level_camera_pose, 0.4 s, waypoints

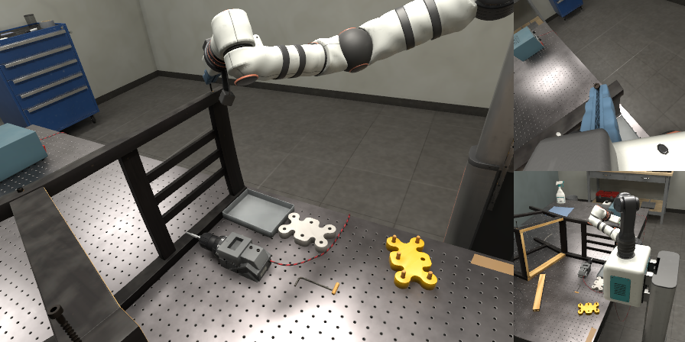R -136 259 782, -39 60 70, 85 -6 52, 3. Camera 627, -5 56 82, 100 10 0
R466565446461560570585494552003

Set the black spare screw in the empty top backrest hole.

R466565446462562569585494552000
